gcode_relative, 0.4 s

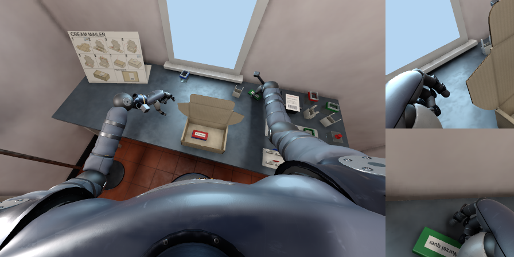R 655 -497 793, 27 16 -95, 56 -83 2, 47, tips 16 4 124, 15 89 125, 6 44 74, -10 40 66, -21 39 60. L 520 68 920, -4 -44 -90, -76 60 -25, 48, tips 15 -4 124, 15 -90 125, 6 -44 74, -10 -40 66, -21 -39 59. Base. Camera 110 -7 1497, 42 -5 -90, -12 -99 0

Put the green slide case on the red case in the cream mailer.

T1 G91 G1 X-0.4 Y1.3 Z-15.2 A0.0 B0.0 C-0.5 S39.0
T1 M100 (thumb) 0.0 6.0 0.0
T1 M100 (index) 0.0 -5.2 0.0
T2 G91 G1 X0.0 Y0.0 Z0.0 A0.0 B0.0 C0.0 S48.4
